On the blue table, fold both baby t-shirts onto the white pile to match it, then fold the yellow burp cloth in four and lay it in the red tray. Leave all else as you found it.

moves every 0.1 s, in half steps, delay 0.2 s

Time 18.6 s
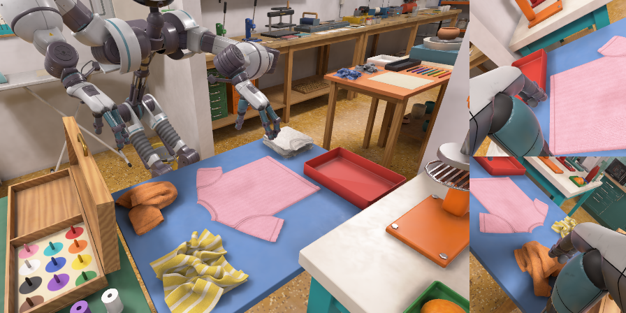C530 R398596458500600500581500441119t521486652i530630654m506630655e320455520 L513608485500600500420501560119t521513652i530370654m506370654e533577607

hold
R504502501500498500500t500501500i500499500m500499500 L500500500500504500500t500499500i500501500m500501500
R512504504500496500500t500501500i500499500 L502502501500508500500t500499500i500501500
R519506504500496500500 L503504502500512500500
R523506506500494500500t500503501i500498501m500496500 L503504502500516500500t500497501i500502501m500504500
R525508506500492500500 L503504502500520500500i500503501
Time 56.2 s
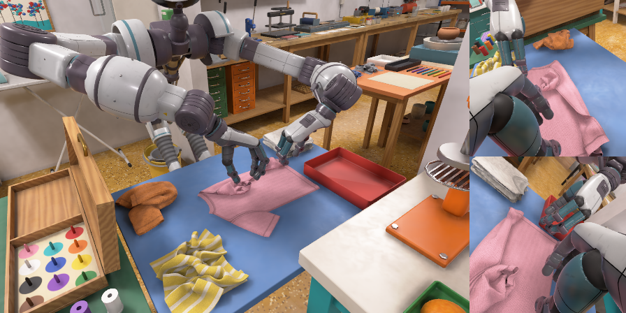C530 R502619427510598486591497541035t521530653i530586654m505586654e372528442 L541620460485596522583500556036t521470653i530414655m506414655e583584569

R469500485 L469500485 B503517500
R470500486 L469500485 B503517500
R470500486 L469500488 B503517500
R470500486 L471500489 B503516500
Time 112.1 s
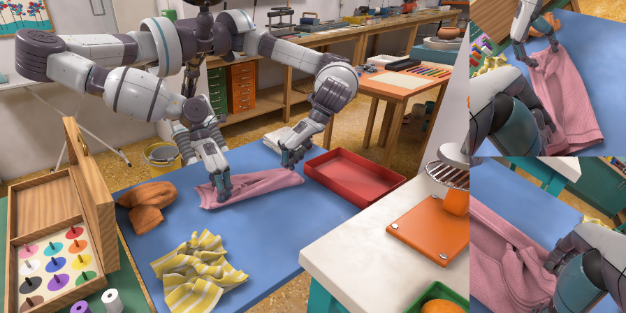C530 R481638437500600500542500409058t522519654i530597654m506598654e365534460 L542626452506600505591492540000t529446600i526440654m508445593e599579562

L480496491506500492500
L480496491505500493500i500501500
L483494493503500495500i500499500e489480480
L487494494502500497500e492484487
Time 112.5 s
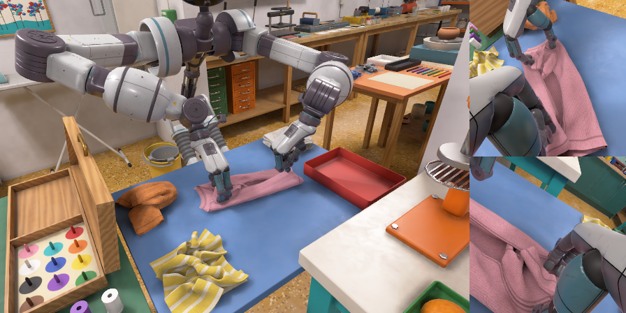C530 R481638437500600500542500409058t522519653i530597654m506598654e365534460 L539627451514599509590483539000t529446600i526441653m508445593e595576556

Ri499500500 L495496497
Rt499500501
Rm500500501
Ri500500501
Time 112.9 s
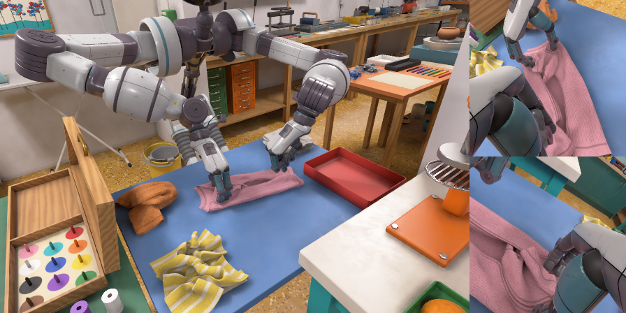C530 R481638437500600500542500409058t522519653i530597654m506598654e365534460 L536625449517598512590479539000t529446600i526441653m508445593e593573553

R498496499 L500498500
R498484499 L499496502498504503500
R498470499 L499492502495506507500
R497458500502500501500t500500499i500500499m500500499 L499490504494506508500
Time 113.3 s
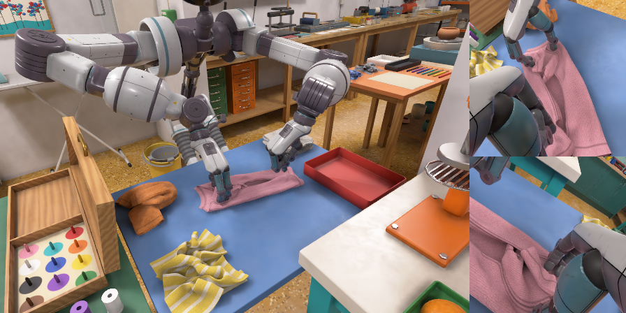C530 R481638437500600500542500409058t521519654i530597655m506598655e365534461 L536626449517598512590480539000t529446600i526441653m508445593e593573553

R496452499 L499488504496506509500
R494452498 L498490503496508509500
R489454495500498500500t500501500i500499500m500499500 L498492503496506509500
R484456491500494500500 L497494505497504508500
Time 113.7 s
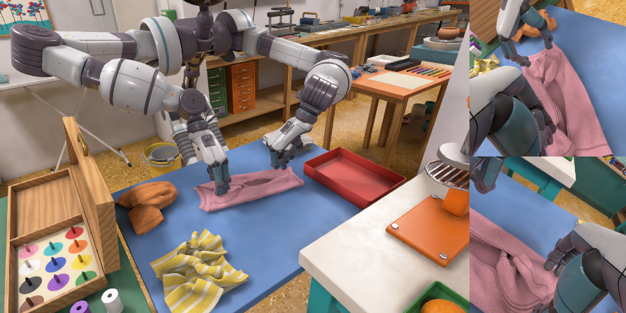C530 R480630437500600500542500409058t521519653i530597655m506598654e362530462 L536623450512599507592486536000t529446600i526441653m508445593e595575555

R478458489500492500500m500500501e459502523 L497496505497504505500
R470456486500494500500t501505500i500497500m500499500 L496498502498504503500
R462458481502494501500t500501500i500499500 L498498503498504503500
R457460477502492501500t500504500i500497500m500498499 L498496503498504503500
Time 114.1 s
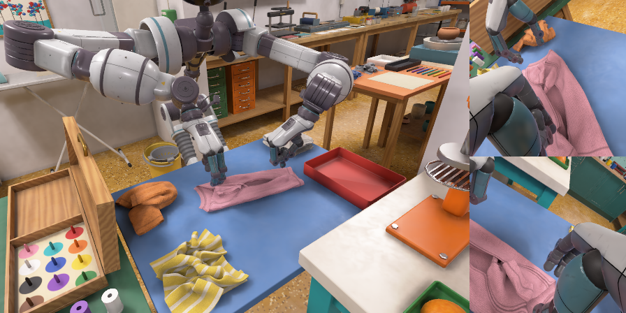C530 R477620436500600500545500411056t521520653i530596655m506597655e355529466 L535622450507600504594492532000t529446600i526441653m508445593e595577557

R451464473500492500500t500499500i501500500m500498500 L498496503498504503500
R446468469500494500500i501500500 L498496503499504504500
R441472468500494500500t500500501i500499500m500501500 L498498503499504504500
R441478468500494500500t500500501i499500500m500499500 L499500502498504503500
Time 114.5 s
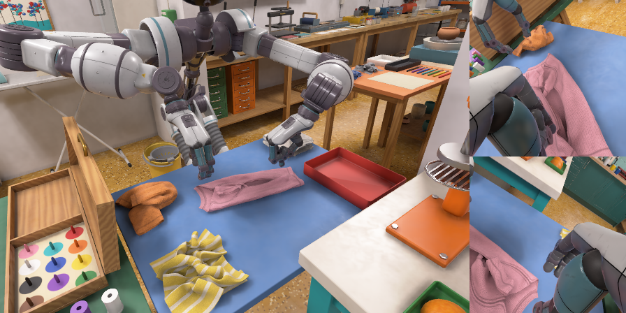C530 R468612431500600500550500413051t521523653i530594655m506595654e344531474 L534621451505600502595495530000t529446600i526441653m508445593e596578557

R444482468500494500500t500502500i499499500 L499500502498502503500
R446486469t500501499 L499500502498502503500
R451490473499496502500 L499500502498502503500
R457494477499496502500 L499500502499502502500
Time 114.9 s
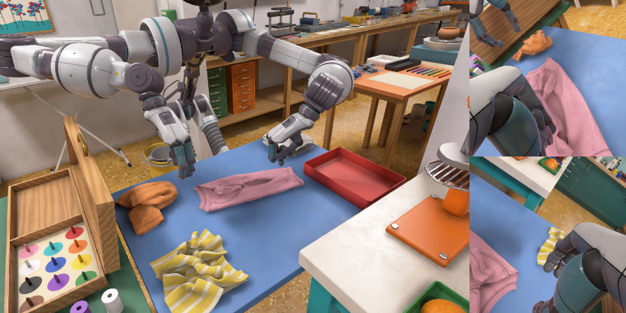C530 R455607424500600500553500416051t521522654i530594655m506594654e333537482 L533621452502600501596498527000t529446600i526441653m508445593e596579558

R470496484 L500500500500502503500
L500500500
R500500497502500501500 L500502500500500500500
hold
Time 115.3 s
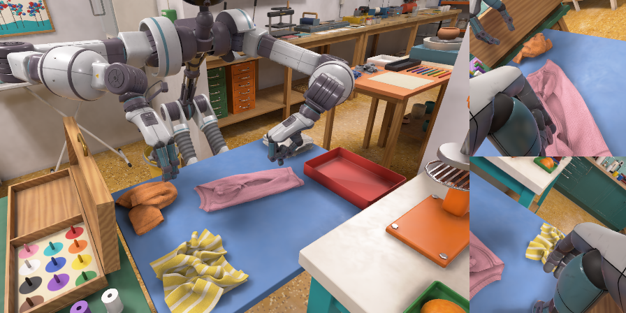C530 R446605420500600500556500417050t521523653i529593655m506594654e327543487 L533621452500600500597500526000t529446600i526441653m508445593e596580559

R500500500
Lt500498502i499495502m500501501
Lt499500518i498479505m499499514
Lt496520545i498455505m498488538
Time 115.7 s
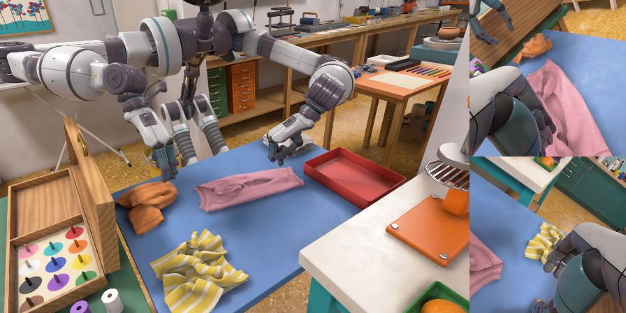C530 R446605419499600501556501417050t521523653i529593655m506594654e327543487 L533621452500600500597500526000t529446600i526441653m508445593e596580559

Lt492554550i500445501m498453555
Lt494561533i504453496m498429545
Lt497546510i506470495m499438522
Lt499523498i505484496m500471503
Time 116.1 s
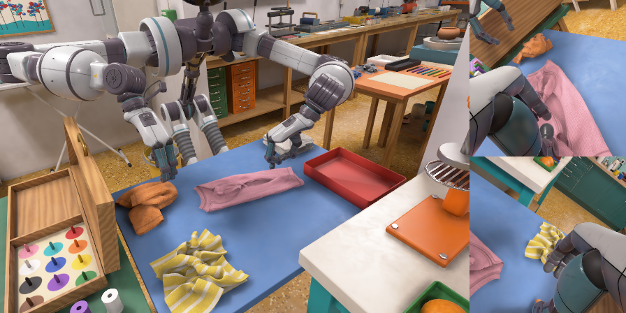C530 R446605419499600501556501417050t521523653i529593655m506594654e327543487 L533621452500600500597500526026t525464643i524401659m507433632e596580559

Lt500510498m500488500
Lm500495500
hold
L502500501t500499501i499500500m500501500
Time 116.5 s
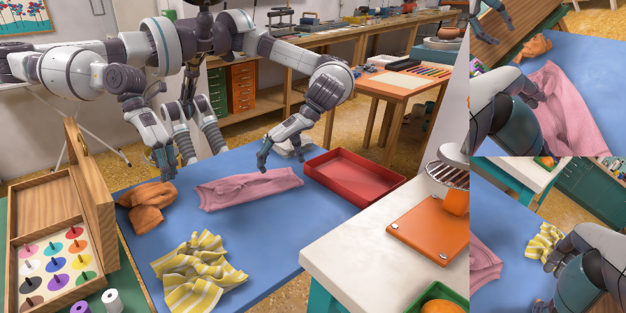C530 R446605419499600501556501417050t521523653i529593655m506594654e327543487 L533621452500600500597500526118t522512652i530372654m506374654e596580559

L502502501i499500500
L502504501t500496501i500502501m500503500
L503504502t500495501i500503501m500501500
L504506501t500486503i500509502m500504500
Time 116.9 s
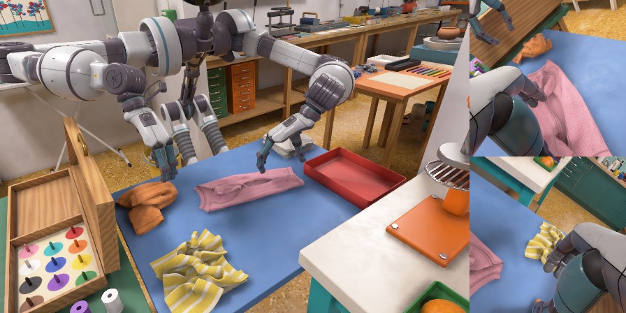C530 R446605419499600501556501417050t521523653i529593655m506594654e327543487 L533621452500600500597500526119t522513652i529372654m505371655e596580559

L504506501t500496501i500502500m500502500
L503506502t500498500i500502499m500504500
L503506502i500501499m500505500
L503508502t500497500i500503500m500508500
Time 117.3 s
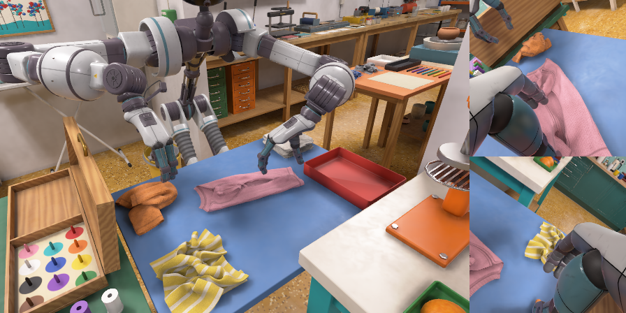C530 R446605419499600501556501417050t521523653i529593655m506594654e327543487 L534622452500600500597500526106t522503654i529379656m506374655e596581560

L503510502t500494499i500505500m500505500
L503510502t500493499i500507500m500505500
L504510501t500497499i500504500m500505500
L504510501t499498500i500504500m500508500e503498502
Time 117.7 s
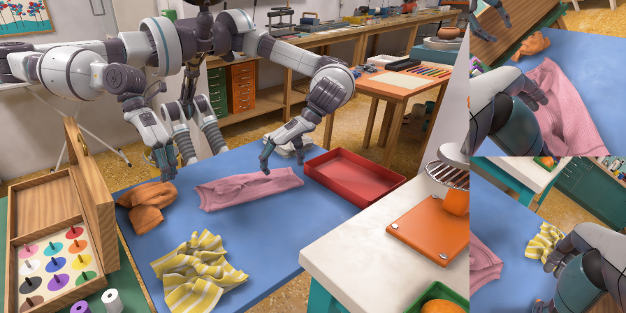C530 R446605419499600501556501417050t521523653i529593655m506594654e327543487 L535624453500600500597500526100t522501654i529381655m506381655e597582560

L503510502t499496500i500504500m500505500
L503510502t500492500i500507500m500506500
L503510502t500490500i500509500m500505500
L503512502t500491500i500509500m500505500
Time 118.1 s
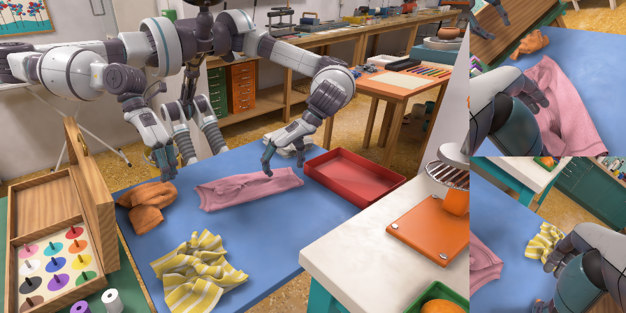C530 R446605419499600501556501417050t521523653i529593655m506594654e327543487 L536626453500600500597500526088t521497653i529387655m506388655e597582561

L503512502t500497500i500504500m500505500
L502512501t500498500i501504500m500505500
L503510500t500497500i501504500m500505500
L500510500i500505500m500505500
